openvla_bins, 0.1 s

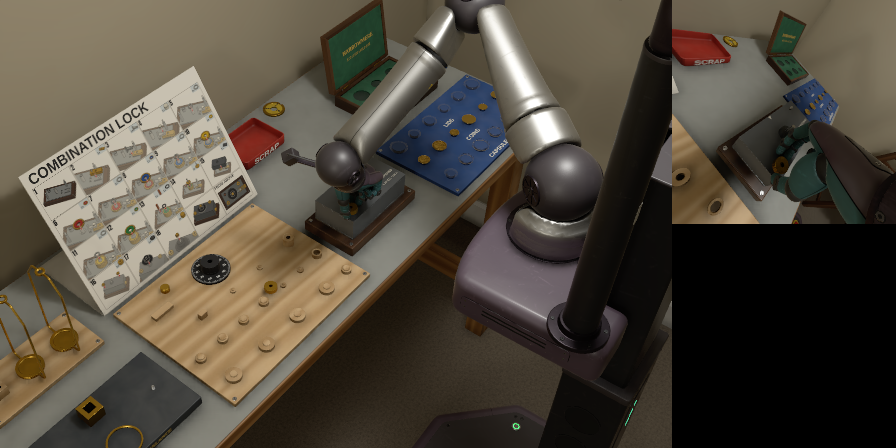R 29 -34 1695, -1 70 71, 36 -66 66, 27, tips 15 26 124, 24 68 126, 6 68 125, -10 40 66, -21 39 59. Base. Camera 1272, 0 -70 -71

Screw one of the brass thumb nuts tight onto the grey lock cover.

128 128 128 128 101 100 72 128 128 128 128 128 128 128 128 128 128 128 128 128 128 128 128 128 128
